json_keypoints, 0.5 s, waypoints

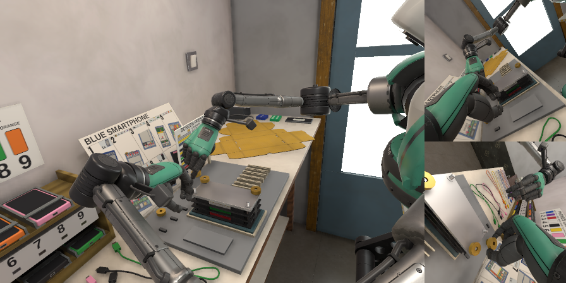R 575 35 138, 40 7 -91, -18 98 0, 14, tips 15 26 124, 15 65 126, 6 44 65, -10 42 58, -21 41 53. L 505 201 166, 0 -35 -94, 1 94 -35, 17, tips 15 -31 125, 23 -63 125, 6 -63 125, -10 -41 66, -21 -39 59. Base. Camera 198 558 494, 47 -79 -38, -87 -48 -9
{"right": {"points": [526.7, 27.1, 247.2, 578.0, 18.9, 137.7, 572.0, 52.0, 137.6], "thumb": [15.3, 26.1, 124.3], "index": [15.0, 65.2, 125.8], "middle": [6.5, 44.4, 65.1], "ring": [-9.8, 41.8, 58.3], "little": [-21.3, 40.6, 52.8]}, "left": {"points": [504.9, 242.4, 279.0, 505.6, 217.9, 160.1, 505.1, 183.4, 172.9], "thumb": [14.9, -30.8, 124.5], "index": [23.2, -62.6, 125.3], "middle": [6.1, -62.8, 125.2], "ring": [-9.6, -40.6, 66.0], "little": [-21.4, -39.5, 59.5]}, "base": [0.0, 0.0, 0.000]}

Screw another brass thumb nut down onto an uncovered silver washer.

{"right": {"points": [515.6, 58.0, 231.0, 565.8, 57.4, 121.5, 562.2, 77.0, 121.6], "thumb": [16.3, 32.1, 123.3], "index": [16.0, 59.2, 124.8], "middle": [6.4, 44.6, 66.4], "ring": [-9.6, 41.7, 59.5], "little": [-20.7, 40.6, 53.1]}, "left": {"points": [504.9, 242.4, 278.7, 505.6, 218.0, 159.8, 505.2, 183.2, 172.7], "thumb": [15.0, -30.6, 124.6], "middle": [6.1, -62.3, 125.1], "ring": [-9.7, -39.9, 65.4], "little": [-21.7, -39.8, 59.3]}, "base": [-0.2, 0.0, 0.000]}
